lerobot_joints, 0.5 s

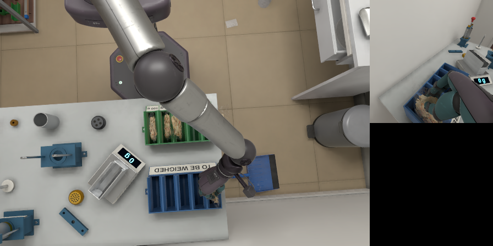R joints -26 84 24 53 93 -63 -14, 685 285 155, 47 15 -87, 31 -95 1, 3, tips 15 37 124, 21 53 126, 4 56 125, -13 50 122, -28 52 110. Torso joints 859. Base. Camera 522 196 1037, -10 1 -99, 6 100 0
{"j1.pos": -25.7, "j2.pos": 84.3, "j3.pos": 24.2, "j4.pos": 52.6, "j5.pos": 92.8, "j6.pos": -62.9, "j7.pos": -14.3, "grip.pos": 3, "thumb_x.pos": 14.9, "thumb_y.pos": 36.8, "thumb_z.pos": 124.0, "index_x.pos": 20.9, "index_y.pos": 53.1, "index_z.pos": 125.8, "middle_x.pos": 4.3, "middle_y.pos": 55.6, "middle_z.pos": 124.7, "ring_x.pos": -12.9, "ring_y.pos": 50.5, "ring_z.pos": 122.3, "little_x.pos": -27.7, "little_y.pos": 51.6, "little_z.pos": 109.7, "t1.pos": 859.4, "forward.pos": 0.0, "left.pos": 0.0, "turn_left.pos": 0.0}

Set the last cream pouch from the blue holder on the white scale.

{"j1.pos": -24.3, "j2.pos": 77.2, "j3.pos": 25.9, "j4.pos": 57.6, "j5.pos": 94.3, "j6.pos": -65.3, "j7.pos": -16.3, "grip.pos": 0, "thumb_x.pos": 15.9, "thumb_y.pos": 43.3, "thumb_z.pos": 122.1, "index_x.pos": 20.4, "index_y.pos": 48.1, "index_z.pos": 124.3, "middle_x.pos": 4.3, "middle_y.pos": 53.3, "middle_z.pos": 124.8, "ring_x.pos": -12.0, "ring_y.pos": 47.9, "ring_z.pos": 121.8, "little_x.pos": -27.6, "little_y.pos": 50.5, "little_z.pos": 109.6, "t1.pos": 859.5, "forward.pos": 0.0, "left.pos": 0.2, "turn_left.pos": 0.0}
